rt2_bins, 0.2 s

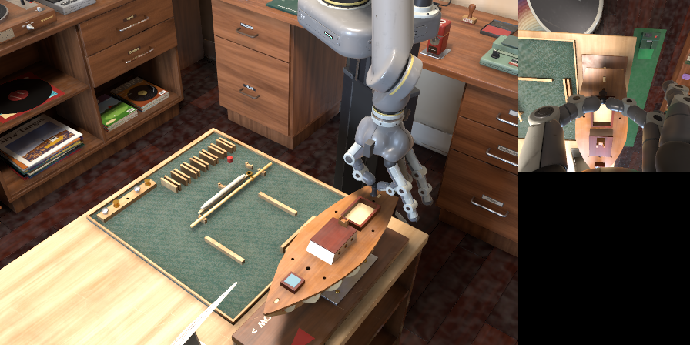R 269 469 1007, 0 0 -100, -39 92 0, 7, tips 0 -18 158, 30 105 171, 0 13 161, -30 105 171. Base. Camera 888 1158 1806, -34 -69 -64, -89 46 -2

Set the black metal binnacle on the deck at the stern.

0 128 129 125 128 128 128 255 128 128 128 128 128 128 128 128 128 128 128 128 128 128 128
